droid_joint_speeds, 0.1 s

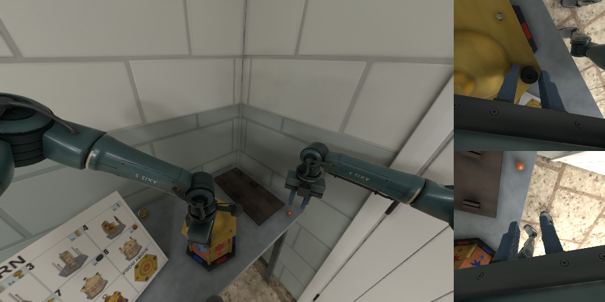R joints 70 53 -75 96 -102 89 70, 479 -283 162, 0 0 -100, -48 -88 0, 31. L joints 108 14 -124 110 -82 57 164, 373 36 155, 0 1 -100, -97 25 0, 30. Torso joints 488. Base. Camera 119 -6 618, 85 -6 -53, -7 -100 0

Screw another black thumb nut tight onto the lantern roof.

[0.00, 0.01, 0.00, 0.01, 0.00, 0.00, 0.00, 0.72, -0.12, 0.07, 0.14, -0.03, -0.06, 0.15, -2.24, 0.84, 0.000, 0.000, 0.000, 0.00]
